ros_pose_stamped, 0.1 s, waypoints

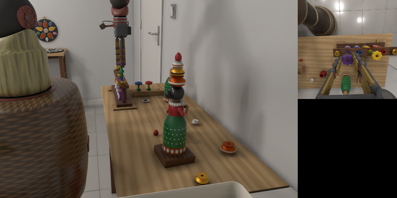R 356 477 208, 0 0 -100, -2 100 0, 36. Camera 238 -721 450, 19 92 -34, 98 -20 1
pose: {position: {x: 0.3561, y: 0.4766, z: 0.2075}, orientation: {x: -0.009, y: 1.000, z: -0.002, w: 0.001}}
gripper: {position: 0.0365}

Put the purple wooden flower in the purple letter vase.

pose: {position: {x: 0.3570, y: 0.4778, z: 0.2037}, orientation: {x: -0.007, y: 1.000, z: -0.006, w: 0.000}}
gripper: {position: 0.0272}
